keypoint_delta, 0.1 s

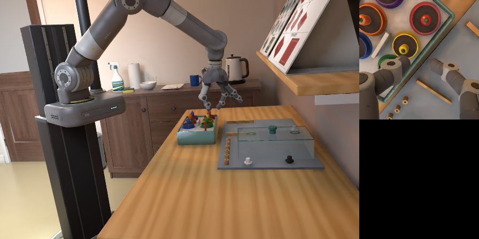R 130 293 1281, -8 99 10, 92 3 40, 26, tips 0 -25 176, 30 124 157, 0 24 178, -30 125 157. Base. Camera 422, -2 26 97, 100 9 0

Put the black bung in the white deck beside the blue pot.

R515503440494497520506497514t500500500i500500500m500500500r500500500
